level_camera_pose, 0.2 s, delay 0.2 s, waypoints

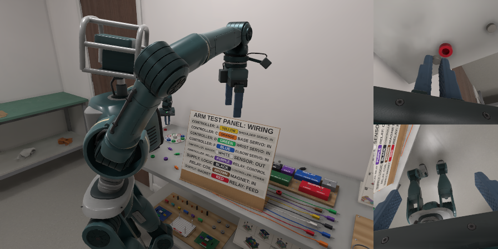R 139 216 683, 0 100 0, 4 0 -100, 110. L -148 640 1630, -2 98 19, -99 1 -16, 11. Base. Camera 701, 0 37 93, 100 0 0
R535554421500600500504500400110 L463660658498598519401501484011 B500500500

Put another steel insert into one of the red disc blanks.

L459663658497599517402501480000
